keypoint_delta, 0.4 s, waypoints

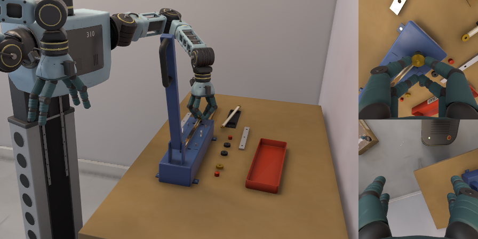R -269 336 854, 0 100 0, 57 0 82, 112, tips 19 -66 131, 19 66 131, -19 66 131, -19 -66 131. L 104 541 1350, 4 100 -8, 91 0 42, 18, tips 19 17 131, 19 -18 131, -19 -6 128, -19 7 128. Base. Camera 640, 1 38 92, 100 -3 0

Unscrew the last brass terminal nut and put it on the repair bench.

R500500500 L505501507478500525544499511t500492497i499514495m500503499r500497499 B500500500
